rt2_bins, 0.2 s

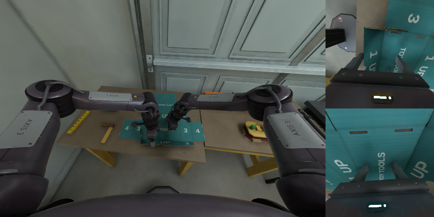R 520 -28 17, 0 35 -94, -100 0 0, 69. L 434 56 61, -1 -1 -100, 100 0 -1, 97. Base. Head 0 49. Camera 131 -1 665, 66 0 -75, 0 -100 0

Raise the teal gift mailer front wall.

0 128 128 128 128 128 128 93 141 129 126 116 136 129 32 128 128 128 128 128
